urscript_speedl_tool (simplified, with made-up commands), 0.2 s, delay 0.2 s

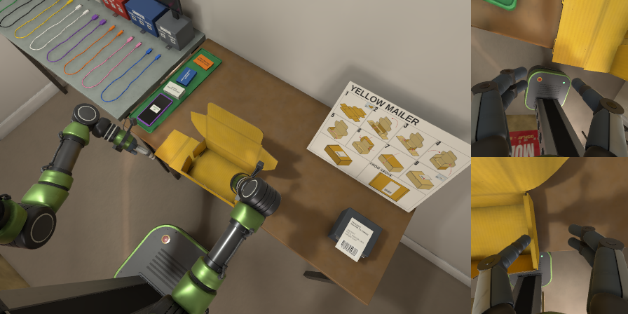R 46 848 228, 24 95 18, 84 -11 -54, 59, tips 0 -39 145, 12 37 147, -12 37 147. L -361 908 387, 26 96 -1, 86 -24 -44, 70, tips 0 45 146, 12 -43 147, -12 -42 147. Base. Camera 1757, -1 93 38, 100 2 0

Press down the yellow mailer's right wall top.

right: speedl(in_tool([-0.002, 0.000, -0.002, 0.00, 0.00, 0.00]), a=5)
right: rq_move(135)
right: set_thumb([0.000, 0.000, 0.000])
right: set_index([0.000, 0.000, 0.000])
right: set_middle([0.000, 0.000, 0.000])
left: speedl(in_tool([0.000, 0.020, 0.013, 0.04, 0.86, 0.93]), a=5)
left: rq_move(165)
left: set_thumb([0.000, -0.065, -0.010])
left: set_index([0.000, 0.040, -0.005])
left: set_middle([0.000, 0.045, -0.005])
set_base([0.000, 0.000, 0.00])
